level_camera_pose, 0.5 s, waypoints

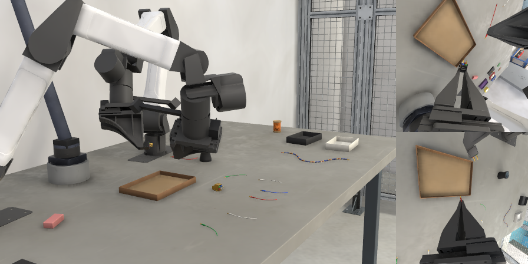R -52 253 990, -1 82 58, 24 -56 79, 1. L -139 242 1053, 6 79 -61, 9 -61 -79, 10. Camera 340, 0 20 98, 100 2 0
R487563498499582558524444579001 L465560513506579439509439421010

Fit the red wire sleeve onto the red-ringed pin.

R484561508493566575495425566000 L465560513506579439509439421000
